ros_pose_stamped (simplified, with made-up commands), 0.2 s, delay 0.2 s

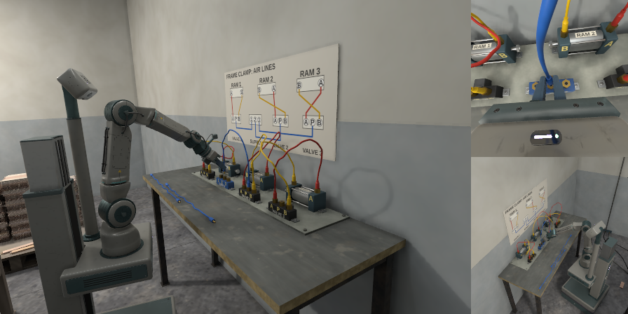R 553 214 114, 68 16 -71, 22 -98 -1, 14. Base. Camera 227 -1091 429, 29 94 -20, 95 -30 -4
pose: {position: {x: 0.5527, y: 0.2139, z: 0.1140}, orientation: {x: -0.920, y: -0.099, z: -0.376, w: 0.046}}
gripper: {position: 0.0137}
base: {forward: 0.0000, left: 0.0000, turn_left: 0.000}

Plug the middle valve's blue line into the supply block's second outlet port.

pose: {position: {x: 0.5530, y: 0.2145, z: 0.0966}, orientation: {x: -0.920, y: -0.100, z: -0.376, w: 0.046}}
gripper: {position: 0.0002}
